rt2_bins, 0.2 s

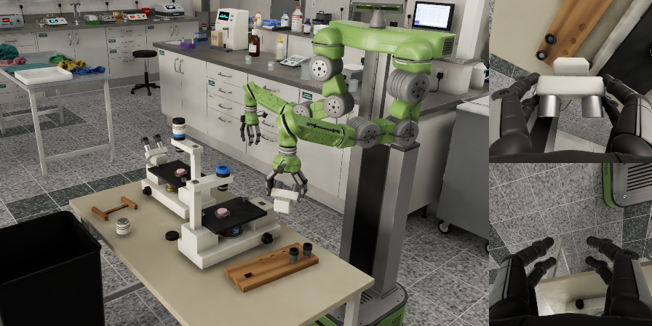R 178 -571 161, 0 0 -100, 20 98 0, 50, tips 19 -33 147, 18 33 146, -18 33 146, -18 -33 146. L 545 79 239, 0 0 -100, 48 -88 -1, 93, tips 18 55 147, 18 -54 147, -18 -54 146, -18 55 147. Base. Camera 1575 1134 976, -57 -72 -39, -79 62 2

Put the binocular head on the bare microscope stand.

0 128 128 128 128 128 128 153 128 128 128 128 128 128 128 128 128 128 128 128 114 91 126 128 128 96 97 128 128 128 128 128 128 128 128 128 128 128 128 128 128 128
